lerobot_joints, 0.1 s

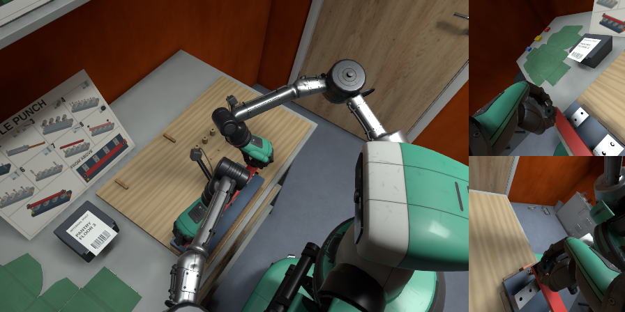R joints 123 28 -112 93 127 -112 -153, 422 -142 967, -1 1 -100, -83 -55 0, 20, tips 15 27 124, 23 62 125, 6 61 126, -10 43 56, -22 42 51. L joints 128 36 -105 116 92 -114 148, 434 159 1002, 0 0 -100, -25 -97 0, 20, tips 15 -29 124, 23 -64 125, 6 -63 125, -10 -42 56, -22 -42 51. Torso joints 206. Base. Camera 228 393 1813, 25 -50 -83, -83 -55 8
{"right_j1.pos": 122.9, "right_j2.pos": 28.3, "right_j3.pos": -112.3, "right_j4.pos": 93.0, "right_j5.pos": 126.8, "right_j6.pos": -112.2, "right_j7.pos": -153.2, "right_grip.pos": 21, "right_thumb_x.pos": 14.7, "right_thumb_y.pos": 26.5, "right_thumb_z.pos": 124.0, "right_index_x.pos": 23.3, "right_index_y.pos": 62.0, "right_index_z.pos": 125.4, "right_middle_x.pos": 6.1, "right_middle_y.pos": 61.1, "right_middle_z.pos": 125.6, "right_ring_x.pos": -9.9, "right_ring_y.pos": 42.9, "right_ring_z.pos": 56.1, "right_little_x.pos": -21.9, "right_little_y.pos": 42.1, "right_little_z.pos": 50.6, "left_j1.pos": 127.6, "left_j2.pos": 36.2, "left_j3.pos": -105.3, "left_j4.pos": 116.1, "left_j5.pos": 92.4, "left_j6.pos": -114.3, "left_j7.pos": 148.2, "left_grip.pos": 21, "left_thumb_x.pos": 15.3, "left_thumb_y.pos": -28.5, "left_thumb_z.pos": 124.2, "left_index_x.pos": 23.4, "left_index_y.pos": -64.0, "left_index_z.pos": 124.9, "left_middle_x.pos": 5.8, "left_middle_y.pos": -63.2, "left_middle_z.pos": 125.3, "left_ring_x.pos": -10.0, "left_ring_y.pos": -42.2, "left_ring_z.pos": 56.0, "left_little_x.pos": -21.9, "left_little_y.pos": -41.9, "left_little_z.pos": 51.0, "t1.pos": 205.6, "forward.pos": 0.0, "left.pos": 0.0, "turn_left.pos": 0.0}

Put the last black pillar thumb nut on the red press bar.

{"right_j1.pos": 123.4, "right_j2.pos": 27.9, "right_j3.pos": -113.2, "right_j4.pos": 92.9, "right_j5.pos": 127.1, "right_j6.pos": -111.6, "right_j7.pos": -153.7, "right_grip.pos": 5, "right_thumb_x.pos": 16.3, "right_thumb_y.pos": 40.0, "right_thumb_z.pos": 120.8, "right_index_x.pos": 22.1, "right_index_y.pos": 54.3, "right_index_z.pos": 123.2, "right_middle_x.pos": 5.5, "right_middle_y.pos": 54.4, "right_middle_z.pos": 122.8, "right_ring_x.pos": -10.1, "right_ring_y.pos": 42.7, "right_ring_z.pos": 56.1, "right_little_x.pos": -21.4, "right_little_y.pos": 41.7, "right_little_z.pos": 50.9, "left_j1.pos": 131.6, "left_j2.pos": 32.9, "left_j3.pos": -111.5, "left_j4.pos": 112.1, "left_j5.pos": 102.1, "left_j6.pos": -113.1, "left_j7.pos": 160.4, "left_grip.pos": 6, "left_thumb_x.pos": 16.3, "left_thumb_y.pos": -42.2, "left_thumb_z.pos": 120.3, "left_index_x.pos": 22.5, "left_index_y.pos": -58.2, "left_index_z.pos": 123.3, "left_middle_x.pos": 5.5, "left_middle_y.pos": -55.6, "left_middle_z.pos": 121.6, "left_ring_x.pos": -10.5, "left_ring_y.pos": -41.7, "left_ring_z.pos": 56.6, "left_little_x.pos": -21.5, "left_little_y.pos": -41.9, "left_little_z.pos": 50.9, "t1.pos": 207.1, "forward.pos": 0.1, "left.pos": 0.1, "turn_left.pos": 0.0}
